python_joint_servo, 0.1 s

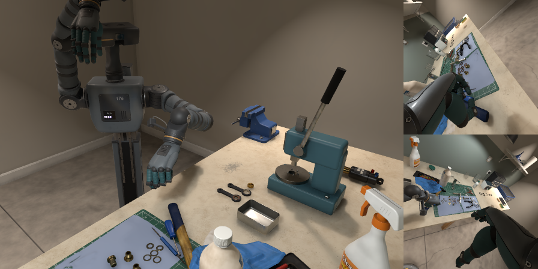R joints 159 -4 -107 37 -56 105 -140, 383 13 455, 0 0 -100, 100 0 0, 96, tips 15 -12 123, 21 106 124, 4 106 125, -13 107 122, -28 104 102. L joints 76 44 -52 80 74 -76 -8, 572 201 96, 7 4 -100, -81 58 -4, 3, tips 18 -34 106, 19 -60 107, 6 -43 74, -10 -40 67, -21 -39 60. Torso joints 684. Camera 1330 240 619, -90 10 -42, 10 99 2
right.servo_j([2.778, -0.062, -1.873, 0.649, -0.973, 1.824, -2.439])
right.gripper.move(0.096)
right.move_thumb(0.015, -0.012, 0.123)
right.move_index(0.021, 0.106, 0.124)
right.move_middle(0.004, 0.106, 0.125)
right.move_ring(-0.013, 0.107, 0.122)
right.move_little(-0.028, 0.104, 0.102)
left.servo_j([1.329, 0.761, -0.911, 1.388, 1.294, -1.322, -0.138])
left.gripper.move(0.003)
left.move_thumb(0.018, -0.034, 0.106)
left.move_index(0.019, -0.060, 0.107)
left.move_middle(0.006, -0.043, 0.074)
left.move_ring(-0.010, -0.040, 0.067)
left.move_little(-0.021, -0.039, 0.060)
torso.move(0.684)

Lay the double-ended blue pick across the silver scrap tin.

right.servo_j([2.778, -0.063, -1.872, 0.647, -0.972, 1.825, -2.439])
left.servo_j([1.341, 0.615, -0.924, 1.123, 1.295, -1.247, -0.333])
left.move_ring(-0.010, -0.041, 0.066)
